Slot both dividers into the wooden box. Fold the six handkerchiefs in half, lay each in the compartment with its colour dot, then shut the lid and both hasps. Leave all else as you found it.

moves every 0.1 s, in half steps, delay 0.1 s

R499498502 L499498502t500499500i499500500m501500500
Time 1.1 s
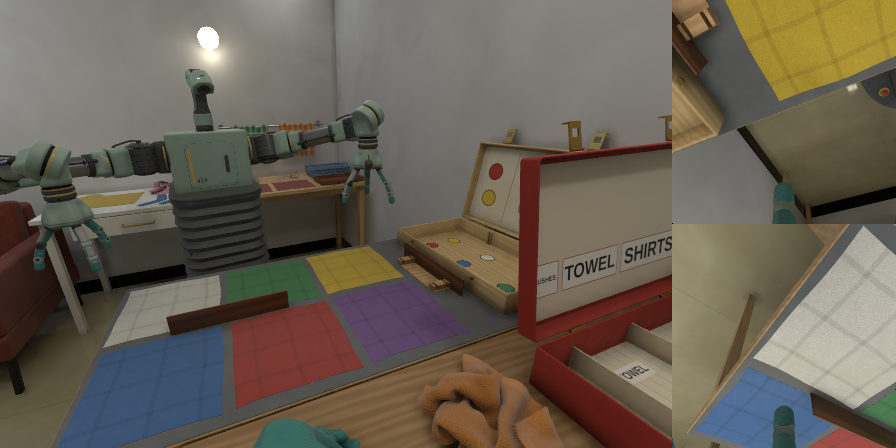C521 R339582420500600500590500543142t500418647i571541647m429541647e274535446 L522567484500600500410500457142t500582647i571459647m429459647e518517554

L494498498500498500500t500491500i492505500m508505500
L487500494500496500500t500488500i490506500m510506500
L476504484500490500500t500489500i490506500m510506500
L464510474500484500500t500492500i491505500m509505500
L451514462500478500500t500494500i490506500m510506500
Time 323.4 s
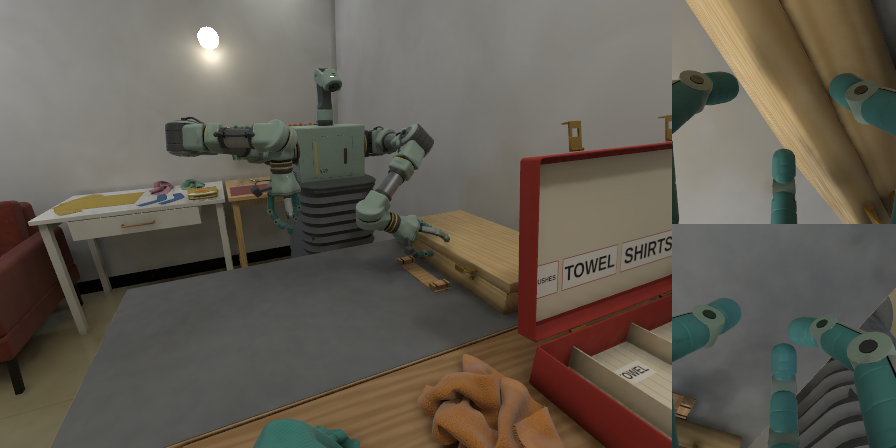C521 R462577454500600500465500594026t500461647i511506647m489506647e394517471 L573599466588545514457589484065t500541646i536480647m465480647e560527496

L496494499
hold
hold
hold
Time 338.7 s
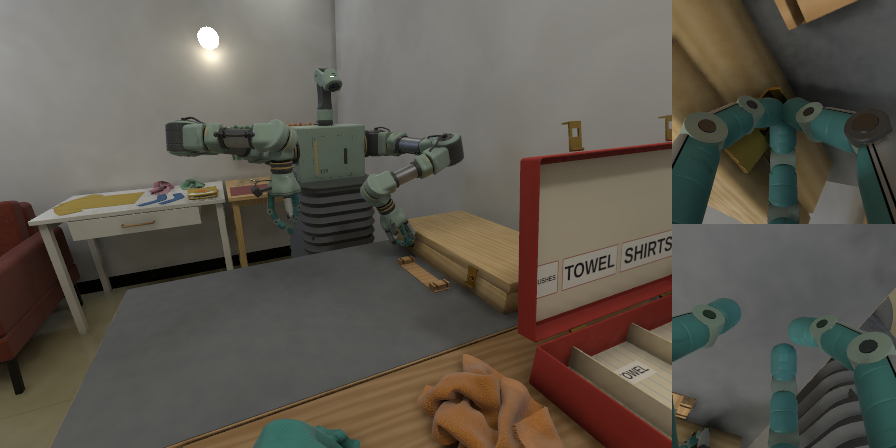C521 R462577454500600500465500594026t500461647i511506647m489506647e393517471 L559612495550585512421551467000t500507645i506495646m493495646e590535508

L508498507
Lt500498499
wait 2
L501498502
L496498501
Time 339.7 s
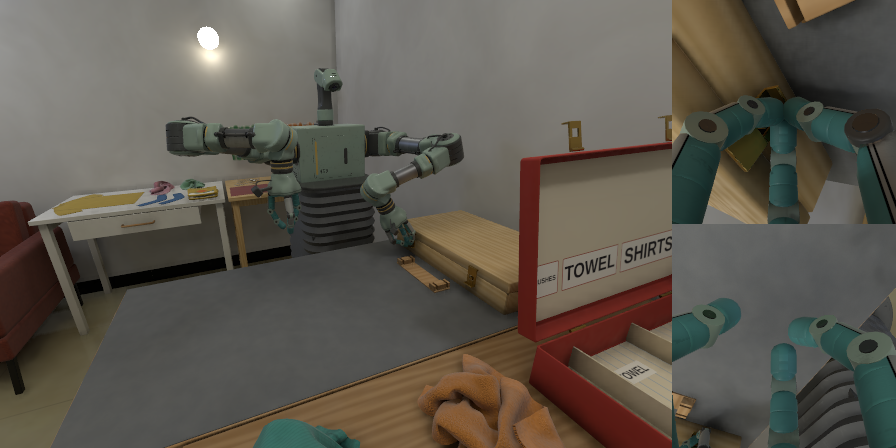C521 R462577454500600500465500594026t500461647i511506647m489506647e394517471 L558611495550585513421551467000t500508646i506496646m493495646e590535507

L477458499
L479456500499500502500
L482454499499500504500
L483456501499500504500
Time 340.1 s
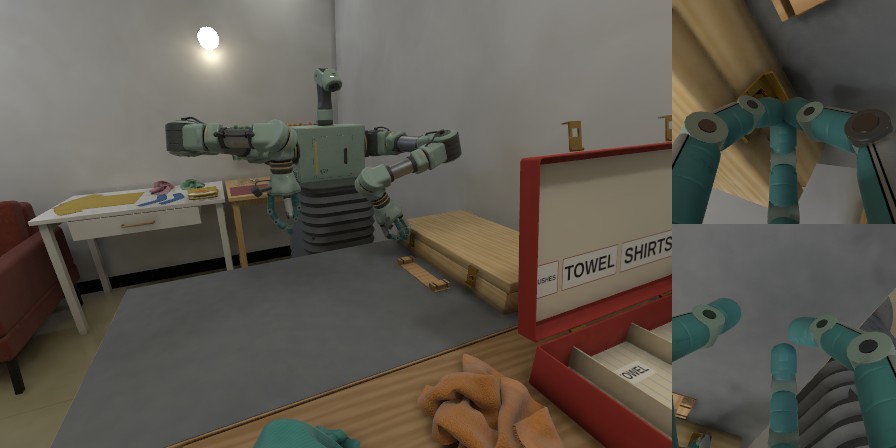C521 R462577454500600500465500594026t500461647i511506647m489506647e393517471 L553605494550586512421551467000t500508646i506496646m493495646e587531506

L485460500497500503500
L487464502499500504500
L491472501
L495478503499500502500
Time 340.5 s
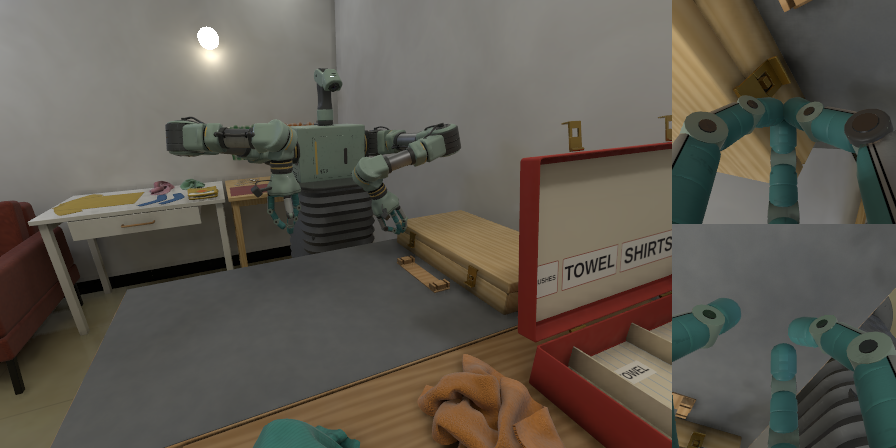C521 R462577454500600500465500594026t500461647i511506647m489506647e393517471 L550599493548587511420549466000t500508646i506496646m493495646e586527506

L499486502
hold
hold
hold
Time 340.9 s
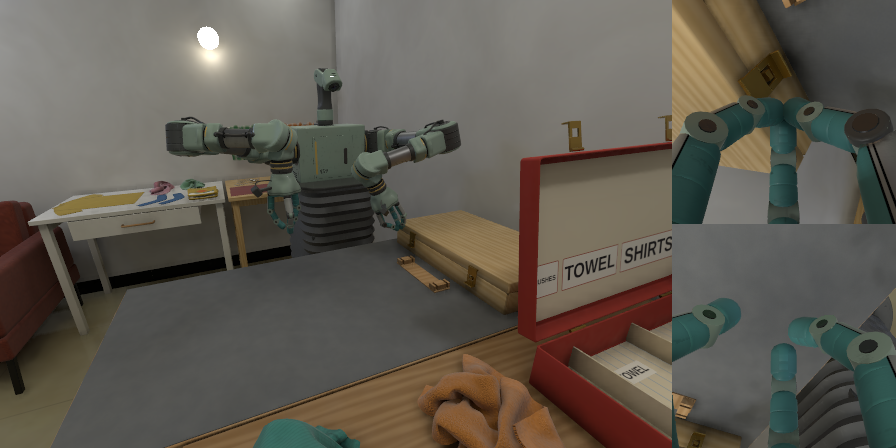C521 R462577454500600500465500594026t500461647i511506647m489506647e393517471 L550596493548587511419548466000t500508646i506496646m493495646e586525506

Rt500510500i512507500m488507500 L499494502t500499500i497500499m503500499
Rt500501500i522513500m478513500 L498490501499500502500t500516506i512492505m488492505
Rt500491500i528516500m472516500 L493480502t500549508i543474508m458475508
Rt500479500i528516500m472516500 L491474501499500504500t500566502i560465502m440465502
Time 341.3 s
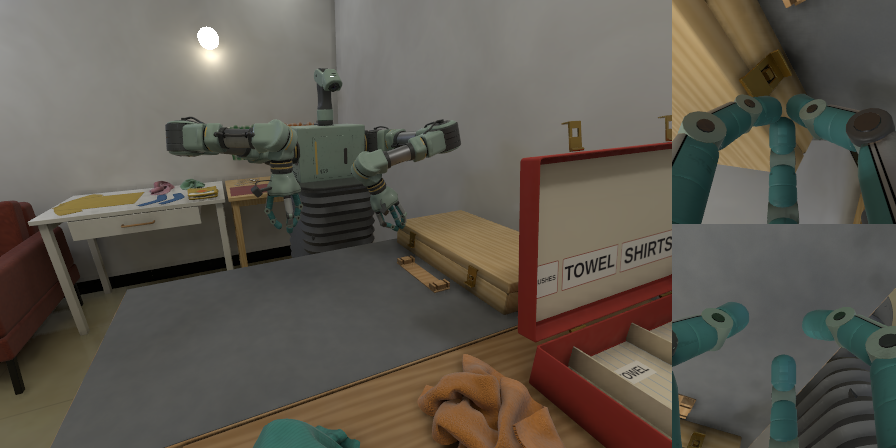C521 R462577454500600500465500594045t500465647i524514647m476514647e393517471 L549595493547587511419548466014t500517650i511492649m488491649e586524506

Rt500475500i526515500m474515500 L489464501499500504500t500552496i552470495m448470495
Rt500474499i525515499m475515499 L488460498498500506500t500531492m470483491
Rt500474499i525514499m476514499 L486458498i512494494m488494494
Rt500480500i519511499m482511499 L486458498496500505500t500505498
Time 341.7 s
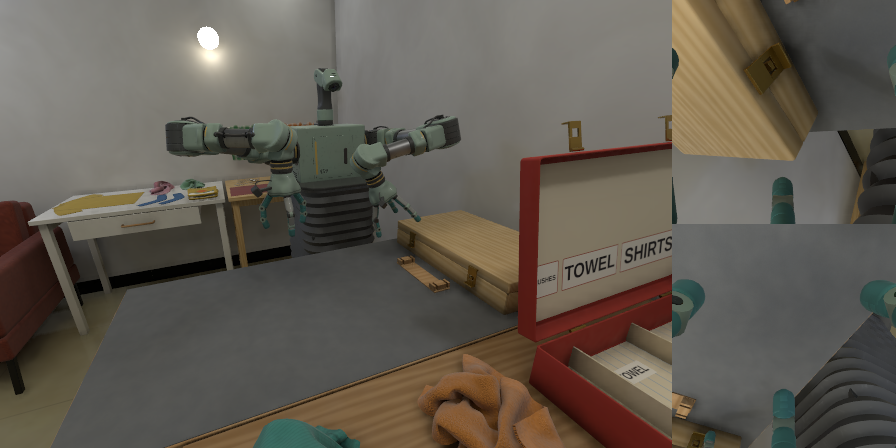C521 R462577454500600500465500594124t500429647i560535647m440535647e393517471 L547589493545589510418545466142t500581647i569458648m430458648e586520506

Rt500490500m489506499 L485458500e498482501
Rt500496500 L487458500498502506500
L487456500498502506500i501501500m500501500
L488456498498500506500
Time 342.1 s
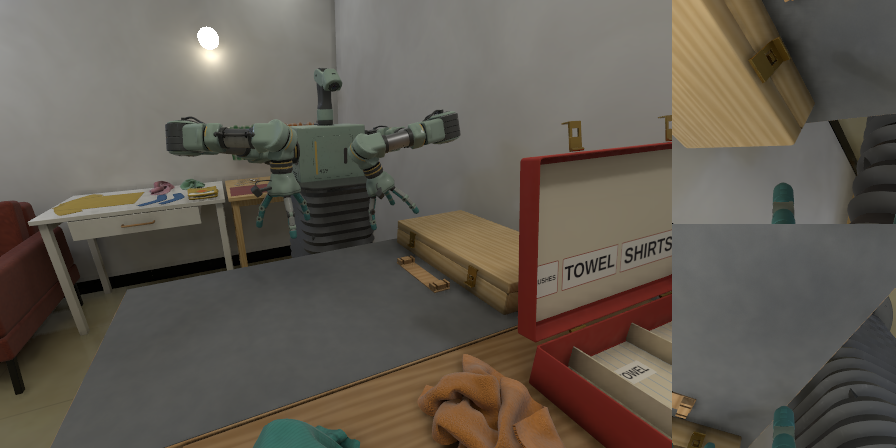C521 R462577454500600500465500594142t500418647i571541646m429541646e393517471 L544583492543590509416543466142t500582647i571458647m429458646e585517507

L487456500498500506500i500501500
L485458500498500506500
L485458500498500506500
L487458500496500505500
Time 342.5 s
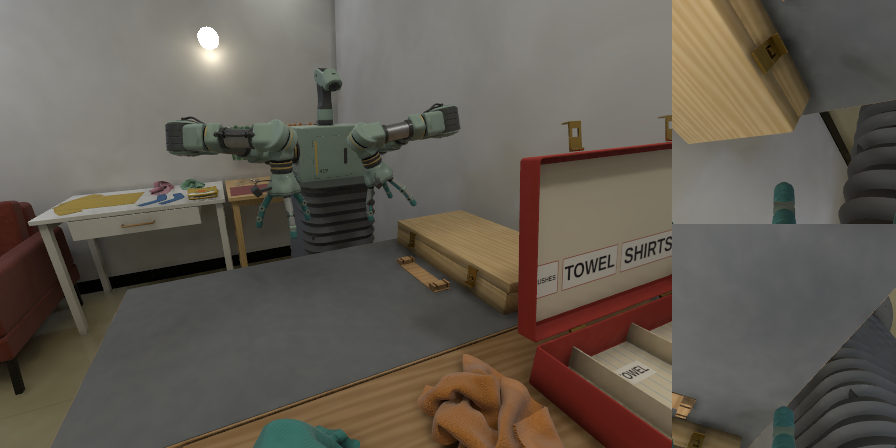C521 R462577454500600500465500594142t500418647i571541647m429541646e394517471 L542576492540591508415540466142t500582647i571459647m429459647e585513508

L488456498496500505500
L490456499498500506500
L490460499498500506500
L489466501498500506500
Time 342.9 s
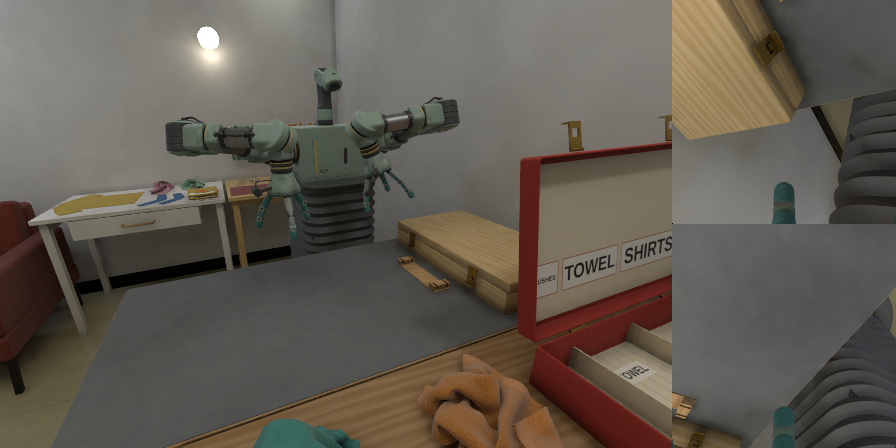C521 R462577454500600500465500594142t500418647i571541647m429541646e394517471 L540568491537593507414537465142t500582647i571459647m429459647e584508509

L491474501
L496480501
L499488502499500502500
hold
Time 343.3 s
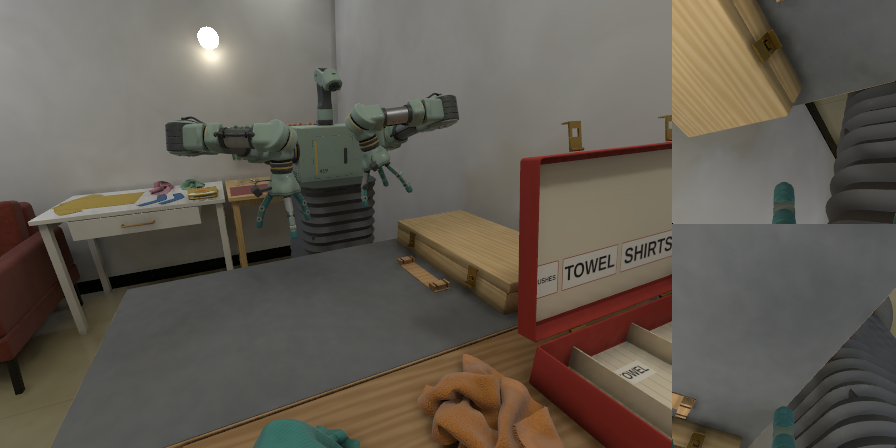C521 R462577454500600500465500594142t500418647i571541647m429541646e394517471 L538564490535594506413534465142t500582647i571459647m429459647e584505510

hold
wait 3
R503496505
hold
hold
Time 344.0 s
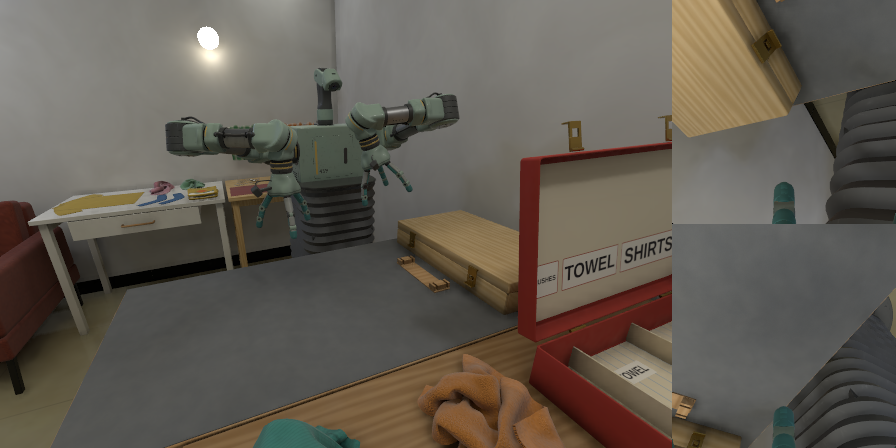C521 R462577454500600500465500594142t500418647i571541647m429541646e394517471 L538564491534594506413534465142t500582647i571459647m429459647e584505510

hold
hold
hold
hold
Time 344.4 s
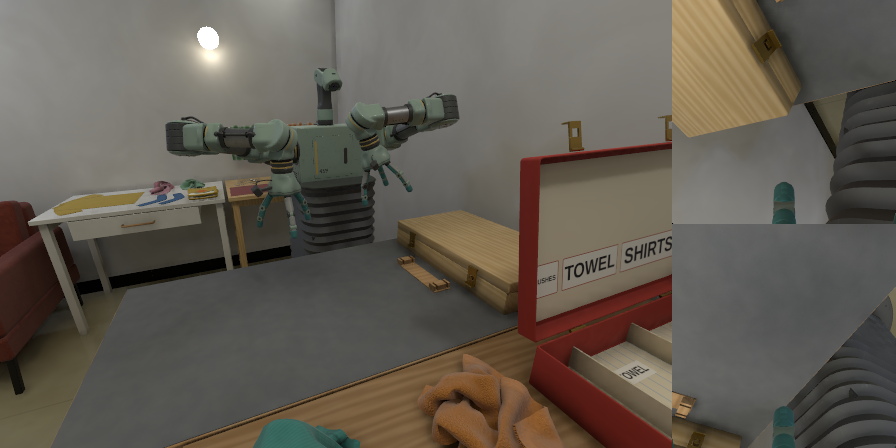C521 R462577454500600500465500594142t500418647i571541647m429541646e394516471 L538564491534594506413534465142t500582647i571459647m429459647e584505510

hold
hold
hold
hold
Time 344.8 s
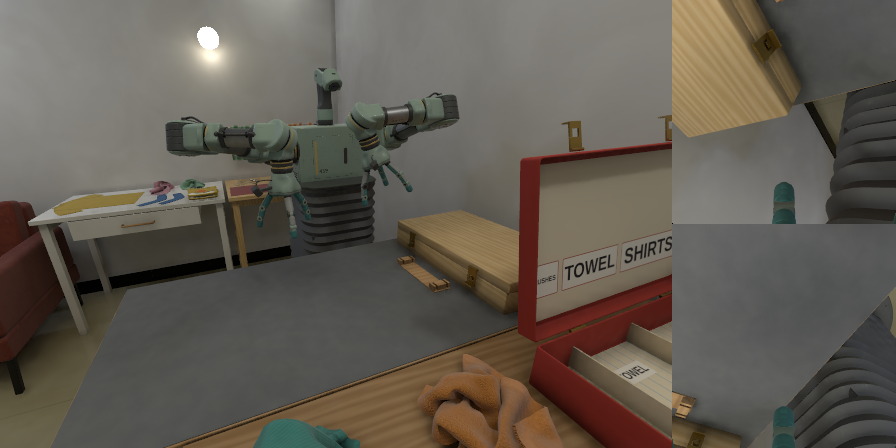C521 R462577454500600500465500594142t500418647i571541647m429541646e394516471 L538564491534594506413534465142t500582647i571459647m429459647e584505510

done
